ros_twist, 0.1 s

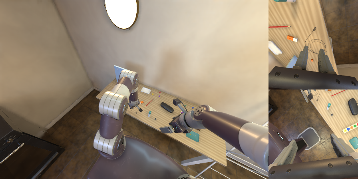R 275 -30 458, 10 34 -93, 90 -44 -7, 94. L 443 279 161, 27 14 -95, -83 54 -15, 30. Base. Camera 10 38 967, 58 32 -75, 48 -88 0

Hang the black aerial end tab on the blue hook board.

right_twist: {linear: {x: 0.000, y: 0.000, z: 0.000}, angular: {x: 0.00, y: 0.00, z: 0.00}}
right_gripper: {position: 0.094}
left_twist: {linear: {x: 0.034, y: -0.007, z: -0.115}, angular: {x: 0.24, y: 0.16, z: -0.66}}
left_gripper: {position: 0.030}
cmd_vel: {linear: {x: 0.000, y: 0.000}, angular: {z: 0.00}}
